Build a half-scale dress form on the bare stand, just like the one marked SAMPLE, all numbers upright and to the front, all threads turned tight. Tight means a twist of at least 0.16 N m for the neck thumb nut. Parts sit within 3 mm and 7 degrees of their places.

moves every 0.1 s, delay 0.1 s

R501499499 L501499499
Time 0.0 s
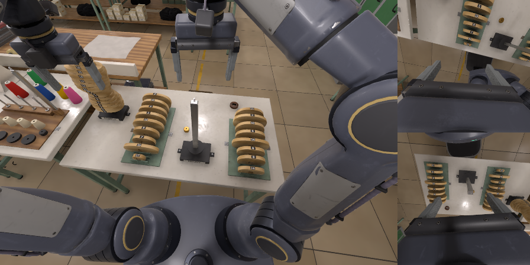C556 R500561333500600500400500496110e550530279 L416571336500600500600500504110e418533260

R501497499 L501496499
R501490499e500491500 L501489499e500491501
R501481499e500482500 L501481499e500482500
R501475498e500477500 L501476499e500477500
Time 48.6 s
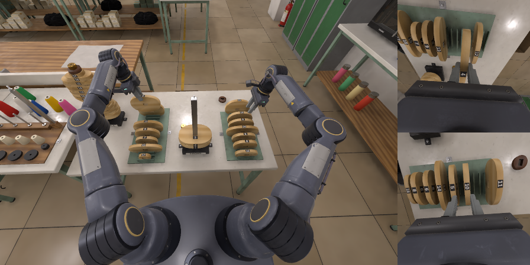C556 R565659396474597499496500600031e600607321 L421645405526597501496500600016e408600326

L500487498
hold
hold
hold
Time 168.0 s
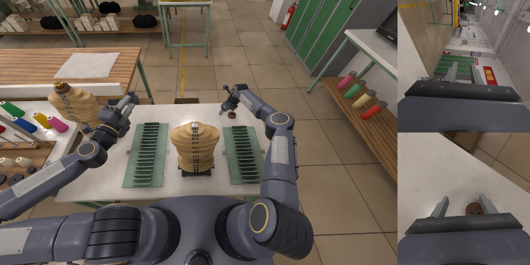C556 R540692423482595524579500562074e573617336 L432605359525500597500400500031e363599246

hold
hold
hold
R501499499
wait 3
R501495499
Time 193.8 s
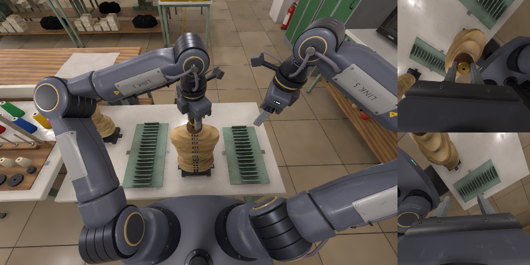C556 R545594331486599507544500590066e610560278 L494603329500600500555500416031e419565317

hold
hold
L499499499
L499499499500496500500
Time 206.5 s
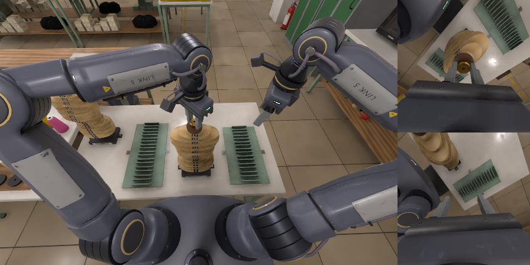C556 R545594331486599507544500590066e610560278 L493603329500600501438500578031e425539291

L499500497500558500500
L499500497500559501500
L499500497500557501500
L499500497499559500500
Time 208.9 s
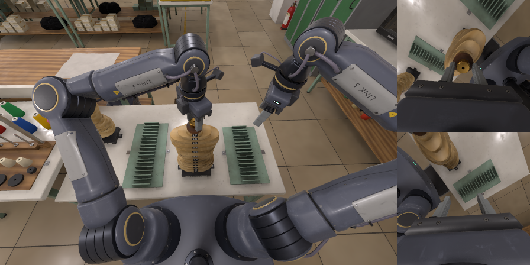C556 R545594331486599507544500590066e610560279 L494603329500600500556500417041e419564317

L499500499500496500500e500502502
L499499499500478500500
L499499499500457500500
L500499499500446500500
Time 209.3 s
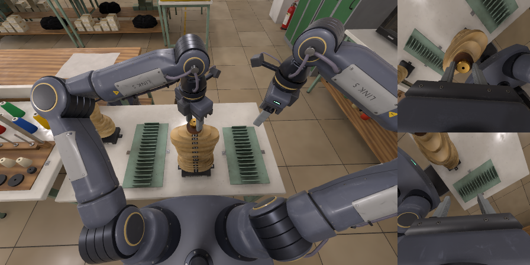C556 R545594331486599507544500590066e610560278 L493603329500600499572500431041e419564316

L500499498500444500500
L499499499500443500500
L499499499500444500500
L499499499501444500500
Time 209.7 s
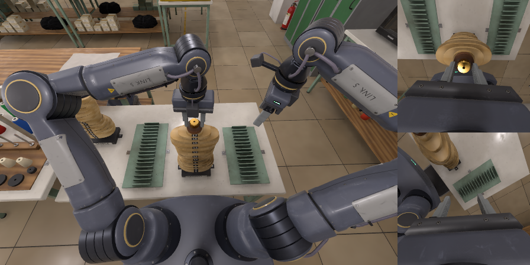C556 R545594331486599507544500590066e610560279 L493603329500600499600500506041e419555309

L499499499501444500500
L499500499500443500500
L500500499500443499500
L499499499500443499500
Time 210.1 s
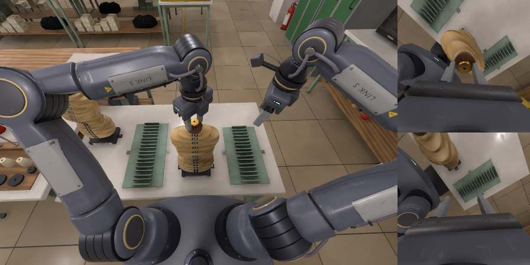C556 R545594331486599507544500590066e610560279 L493604329500600499564501577041e420548301

L499499499500444500500
L499499499500444500500
L500499499501444500500
L499499499501444500500
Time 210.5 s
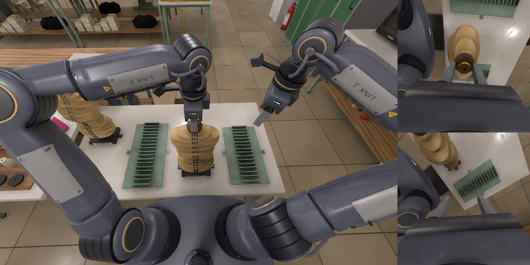C556 R545594331486599507544500590066e610560279 L493603329500600500488500599041e423542295

L499499498500443500500
L499500499500445500500
L500500499500444500500
L500499499500444500500
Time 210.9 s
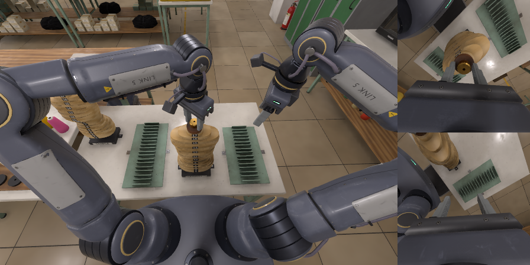C556 R545594331486599507544500590066e610560279 L493604329500600500419500559041e426538290

L499499499501444500500
L499499499501443500500
L499499499500444500500
L499499499500444500500
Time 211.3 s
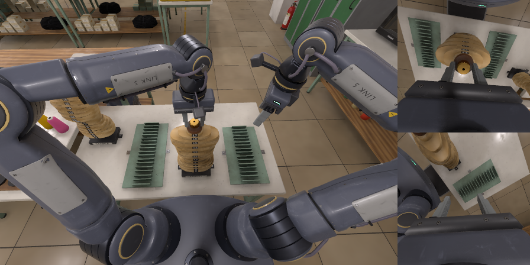C556 R545594331486599507544500590066e610560279 L493603329500600500402500481041e429536286

L499500499500444500500
L499500498500443500500
L499499499500443500500
L499499499500444500500
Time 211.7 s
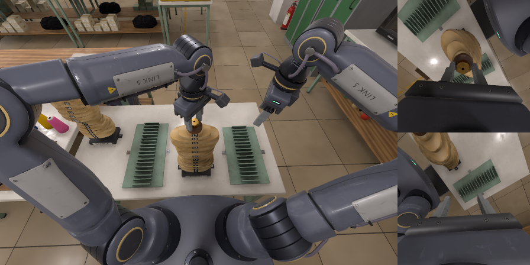C556 R545594331486599507544500590066e610560279 L493603329500600500447500415041e431534283

L499499499500448500500
L499500498500467500500
L500500498500487500500
hold
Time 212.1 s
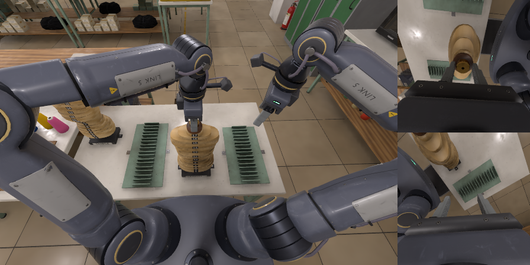C556 R545594331486599507544500590066e610560279 L493603329500600500505500400041e433533280

L499499499500500500460
hold
hold
L499500498500501500500
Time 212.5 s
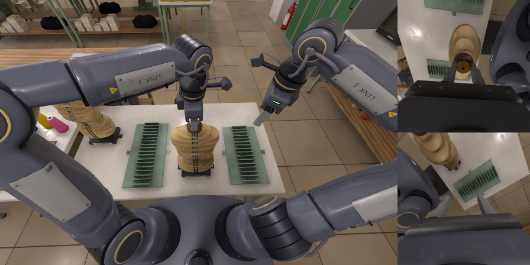C556 R545594331486599507544500590066e610560279 L493603329500600500505500400031e433533280

L500500497500505500500
L500500497500523500500
L500500497500543500500
L500500497500554500500
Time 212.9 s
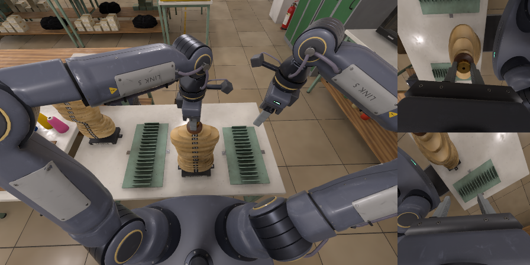C556 R545594331486599507544500590066e610560278 L493603329500600500484500401031e433533280

L500500497500556500500
L499500497500557500500
L499500497500557500500
L499500497500557500500
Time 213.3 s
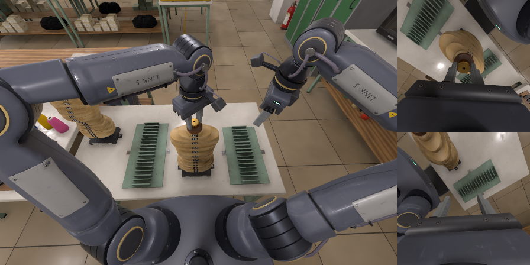C556 R545594331486599507544500590066e610560278 L493603329500600500418500443031e430534283

L499500497500558500500
L499500496500557500500e493508511
L499500496499557500500
L499500496499557500500
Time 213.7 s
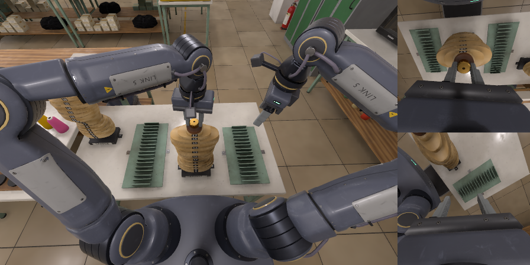C556 R545594331486599507544500590066e610560278 L494603329500600501402500522031e428536286

L499500496500556501500
L499500496500558501500
L499500497499558500500
L499500497499558500500
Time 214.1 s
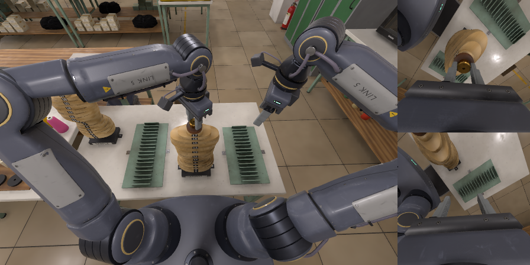C556 R545594331486599507544500590066e610560278 L494603329500600501448499586031e425539290

L498500497499557501500
L498500497499558501500
L498500497500558500500
L499500497500556500500
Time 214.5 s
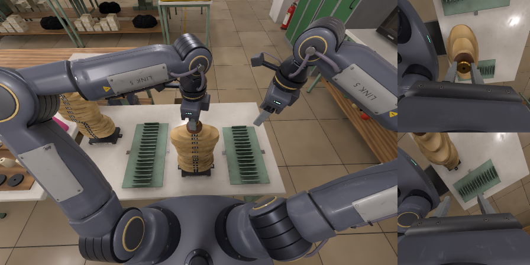C556 R545594331486599507544500590066e610560278 L494603329500600500527500596031e422543296

L499500497499557500500
L499500497499558500500
L499500497500557500500
L499500497500551500500
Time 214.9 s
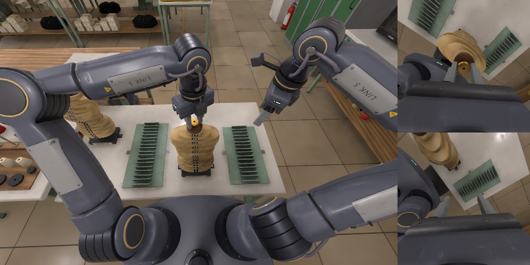C556 R545594331486599507544500590066e610560278 L494603329500600500588500547031e420549302

L499500497500546501500
L499500498500543500500
L499500499500543500500
L499500499499543500500
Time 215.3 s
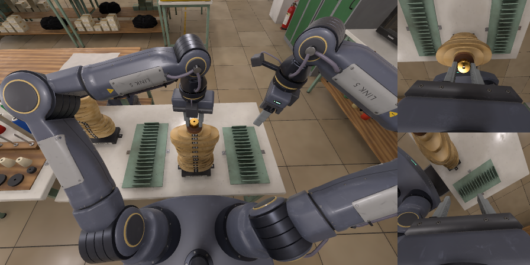C556 R545594331486599507544500590066e610560279 L493603329500600500599500484031e419555308

L499500499500540500500e500518516
L500500499500526500500
L500500499500510500500
hold
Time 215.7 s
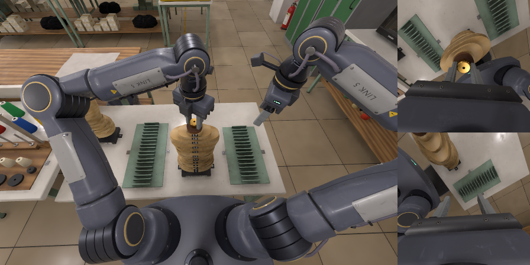C556 R545594331486599507544500590066e610560279 L493603329500600500582500443031e418561314

hold
L500500499500501500515
hold
hold
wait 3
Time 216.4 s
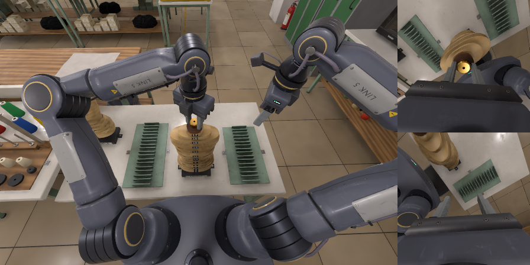C556 R545594331486599507544500590066e610560279 L493603329500600500582500443042e419561314

L499498498
L499493498
L498487499
L493480499500499500500e498487488
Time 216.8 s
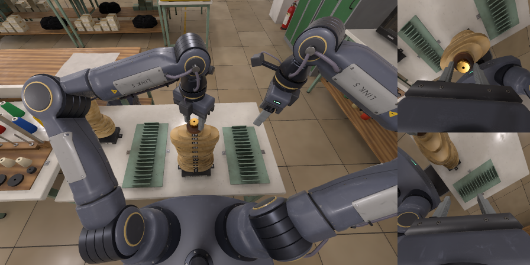C556 R545594331486599507544500590066e610560279 L493602329500600500582500442046e419561314

L485477498500496500500e491481479
L471483497500490500500e478483472
L457492497500486500500e466490469
L448498498500483500500
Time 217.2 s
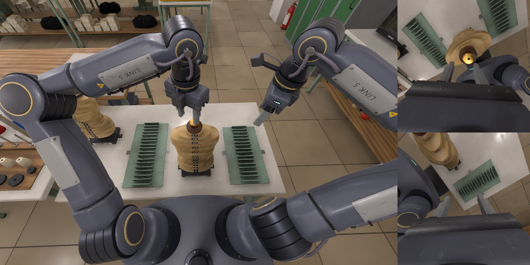C556 R545594331486599507544500590066e610560279 L487595328500600500585500448046e414555306

L444499498500482500500
L446499497500482500500
L446499497500482500500
L446500497500482501500
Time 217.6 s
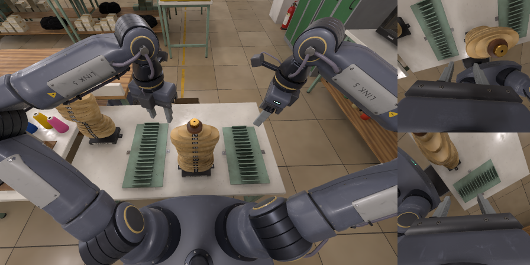C556 R545594331486599507544500590066e610560279 L465594328501600500596499471046e399552290

L448500497500483501500
L458500497500487501500
L471499498500491500500
L485499499500495500500
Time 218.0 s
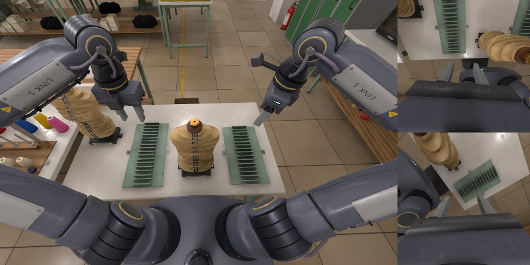C556 R545594331486599507544500590066e610560279 L445594327500600500600500494046e390553274

hold
L500500499
hold
hold
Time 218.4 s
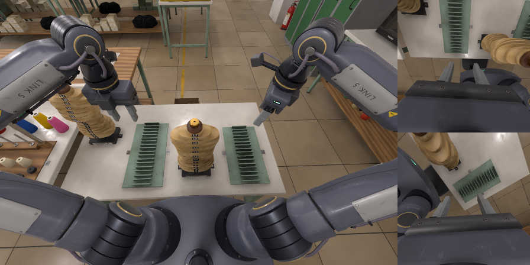C556 R545594331486599507544500590066e610560279 L441594327500600500600500498046e388553272

hold
hold
hold
hold
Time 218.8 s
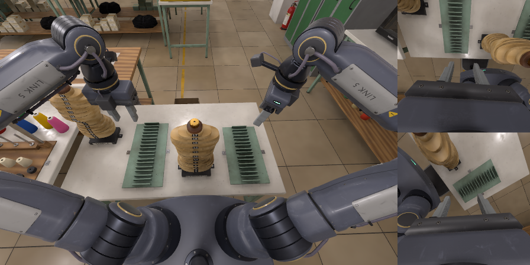C556 R545594331486599507544500590066e610560279 L441594327500600500600500498046e388553272

hold
hold
hold
hold
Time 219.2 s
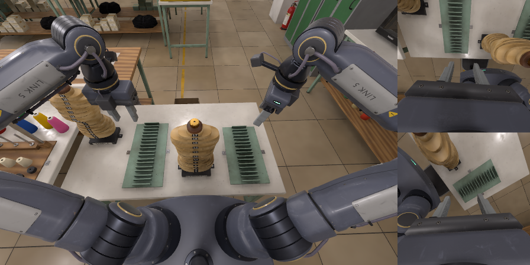C556 R545594331486599507544500590066e610560279 L441594327500600500600500498046e388553272

done
